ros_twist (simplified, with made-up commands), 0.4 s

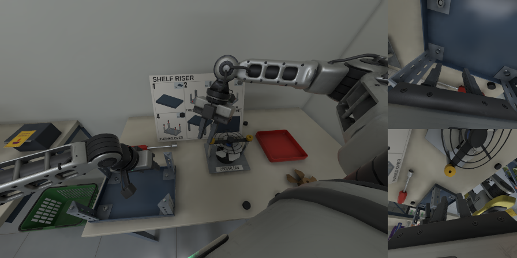R 346 -190 174, -22 36 -91, -85 -53 0, 24. L 385 14 61, 17 -27 -95, 38 91 -19, 50. Base. Head -26 46. Camera 113 -35 498, 63 -30 -72, -44 -90 0

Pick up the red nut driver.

right_twist: {linear: {x: 0.000, y: 0.000, z: 0.000}, angular: {x: 0.00, y: 0.00, z: 0.00}}
right_gripper: {position: 0.024}
left_twist: {linear: {x: 0.053, y: -0.007, z: 0.002}, angular: {x: -0.01, y: 0.17, z: 0.68}}
left_gripper: {position: 0.050}
cmd_vel: {linear: {x: 0.000, y: 0.000}, angular: {z: 0.000}}
head: {pan: 0.00, tilt: 0.00}
